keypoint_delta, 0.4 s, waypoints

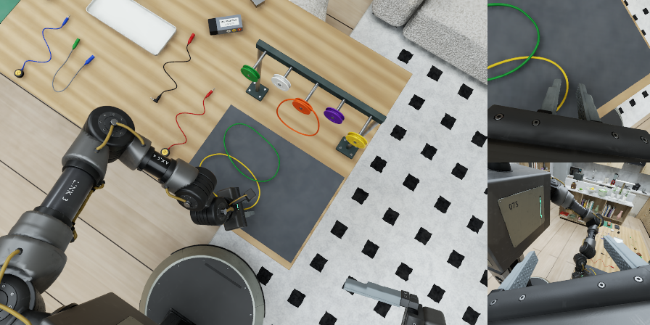R 142 583 -122, -92 29 27, 16 -36 92, 110. L 8 1130 90, 47 87 11, 22 0 -97, 27. Camera 1166, 0 98 20, 100 0 0

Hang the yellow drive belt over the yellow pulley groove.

R500500500 L500505499500501501500501501
